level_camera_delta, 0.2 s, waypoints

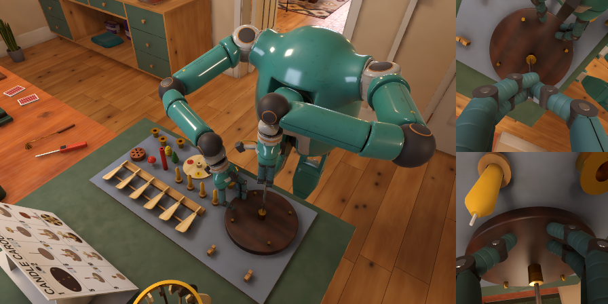R 31 802 601, 34 93 -14, 57 -9 81, 35, tips 0 -27 145, 12 25 147, -12 25 147. L 104 632 549, 0 100 0, 10 0 100, 0, tips 0 5 144, 12 0 144, -12 -10 146. Base. Camera 850, 0 69 72, 100 0 0

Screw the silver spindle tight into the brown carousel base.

R500504502501501499503t500498501i500500500m500500500 L504500504501603500501t500485492i500509495m500517492 B500500500
